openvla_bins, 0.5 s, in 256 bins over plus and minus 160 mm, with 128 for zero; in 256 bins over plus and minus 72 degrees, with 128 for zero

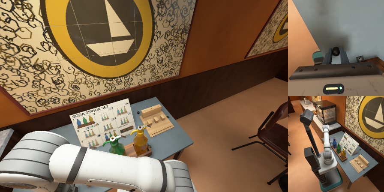R -395 565 603, -1 76 65, -18 -64 75, 23. Base. Camera 1578, 0 -76 -65

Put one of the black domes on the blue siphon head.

129 109 112 128 128 128 32 128 128 128
